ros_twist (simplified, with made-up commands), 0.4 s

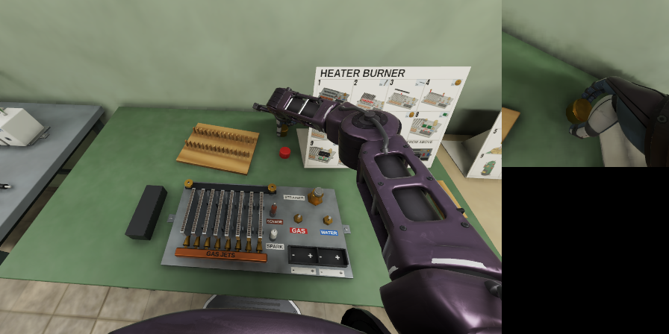R 682 -82 28, 0 0 -100, 90 -44 0, 53, tips 13 7 104, 20 72 106, 5 72 105, -9 34 56, -18 33 50. Base. Camera 125 3 532, 59 4 -81, 6 -100 0

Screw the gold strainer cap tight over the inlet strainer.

twist: {linear: {x: 0.000, y: 0.001, z: -0.007}, angular: {x: 0.00, y: 0.00, z: 0.00}}
gripper: {position: 0.051}
thumb: {thumb_x: 0.001, thumb_y: 0.010, thumb_z: -0.001}
index: {index_x: -0.004, index_y: -0.008, index_z: 0.000}
middle: {middle_x: -0.001, middle_y: -0.008, middle_z: 0.000}
ring: {ring_x: 0.000, ring_y: 0.000, ring_z: 0.000}
little: {little_x: 0.000, little_y: 0.000, little_z: 0.000}
cmd_vel: {linear: {x: 0.000, y: 0.000}, angular: {z: 0.000}}
